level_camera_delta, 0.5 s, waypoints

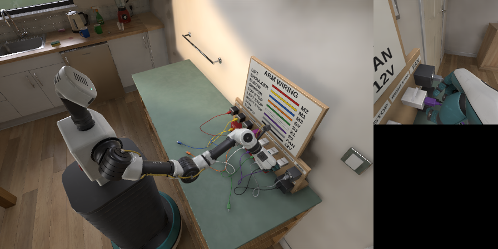R 376 865 537, 55 82 18, 34 -2 -94, 15, tips 15 26 124, 15 67 125, 6 44 74, -10 40 66, -22 40 59. Base. Camera 1039, -5 72 69, 100 6 0

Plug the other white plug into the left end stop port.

R464453480498482515501t500500500i500500500m500500500r500500500l500500500 B500500500
